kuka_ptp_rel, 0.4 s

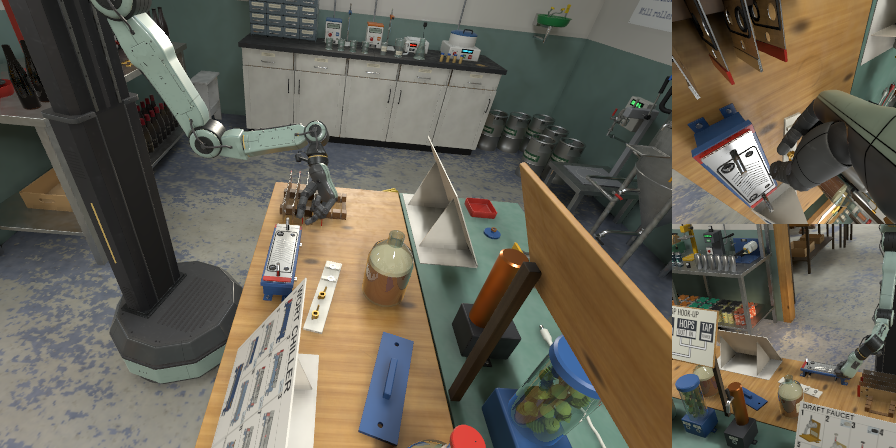R joints -16 19 85 -41 -94 -34, 601 -30 120, -24 -84 -48, 78 13 -61, 3, tips 20 40 149, 21 72 150, 8 52 90, -13 48 79. Torso joints 728. Base. Camera 870 -845 757, -16 78 -61, 96 27 9

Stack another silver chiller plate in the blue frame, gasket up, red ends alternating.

PTP_REL {A1 -9.79, A2 -9.74, A3 14.65, A4 -2.96, A5 1.98, A6 14.03}
GRIP(3.8)
